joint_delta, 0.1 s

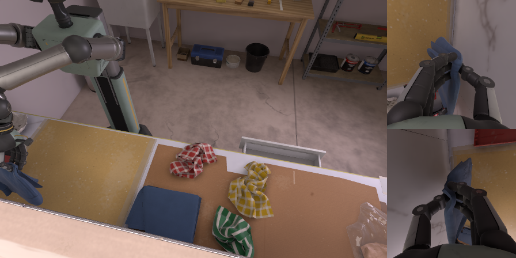R joints 127 11 -125 68 -64 23 -32, 736 -120 1173, 42 0 -91, -91 0 -42, 6, tips 0 -11 144, 23 1 144, 0 13 147, -23 6 146. L joints 127 10 -124 67 -64 23 -31, 734 103 1176, 42 0 -91, 91 0 42, 6, tips 0 19 144, 23 2 146, 0 -5 148, -23 -2 145. Torso joints 743. Base. Camera 1024 848 1979, -59 -13 -79, -21 98 1

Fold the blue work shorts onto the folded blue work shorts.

R500498500498499499501494t500521488i500493496m500486495r500489495 L500505500504501497501494t500476489i500511494m500516492r500510495 B500511500
